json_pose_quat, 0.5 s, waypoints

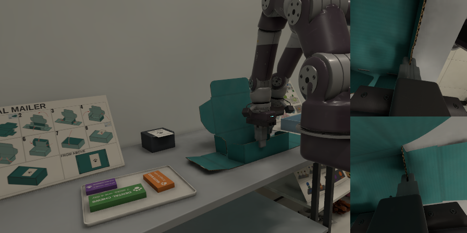R 467 -124 864, 23 -1 -97, -4 -100 0, 2. L 372 34 861, -1 0 -100, -100 2 1, 2. Base. Camera -199 715 1153, 85 -49 -20, -51 -86 -7
{"right": {"position": [0.467, -0.124, 0.864], "rotation": [0.001, 0.993, -0.020, 0.118], "gripper": 0.002}, "left": {"position": [0.372, 0.034, 0.861], "rotation": [0.005, 0.701, -0.713, -0.005], "gripper": 0.002}, "base": [0.000, 0.000, 0.000]}

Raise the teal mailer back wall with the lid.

{"right": {"position": [0.463, -0.122, 0.862], "rotation": [0.002, 0.994, -0.020, 0.109], "gripper": 0.004}, "left": {"position": [0.393, 0.065, 0.911], "rotation": [0.000, 0.698, -0.717, -0.001], "gripper": 0.079}}
